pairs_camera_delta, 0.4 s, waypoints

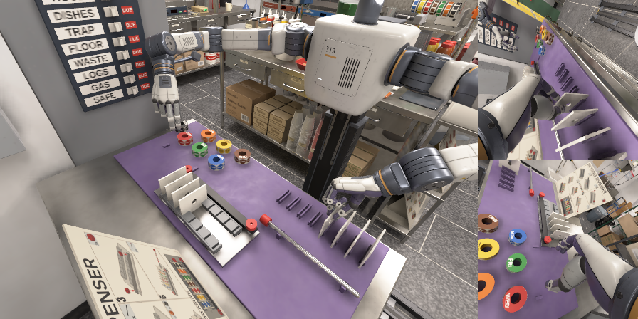R -209 -131 763, -4 76 65, 21 64 -74, 72, tips 15 3 124, 23 90 125, 7 90 126, -10 40 66, -21 39 60. L 246 140 607, -33 87 36, 70 48 -53, 0, tips 15 -38 125, 16 -56 126, 6 -44 74, -10 -40 66, -22 -39 59. Base. Camera 568, 4 -76 -65

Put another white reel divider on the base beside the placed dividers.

R: position x=+0 y=+0 z=+0 grip=-1 thumb thumb_x=+0 thumb_y=+0 thumb_z=+0 index index_x=+0 index_y=+0 index_z=+0 middle middle_x=+0 middle_y=+0 middle_z=+0 ring ring_x=+0 ring_y=+0 ring_z=-1 little little_x=+0 little_y=+0 little_z=+0 | L: position x=-25 y=-31 z=-26 rotation rx=+2.0 ry=-1.4 rz=+1.8 grip=+1 thumb thumb_x=+1 thumb_y=-10 thumb_z=-3 index index_x=+1 index_y=+11 index_z=-3 middle middle_x=+0 middle_y=+0 middle_z=-3 ring ring_x=+0 ring_y=+0 ring_z=-3 little little_x=+1 little_y=+0 little_z=-3 | base forward=+0 left=+0 turn_left=+0.0
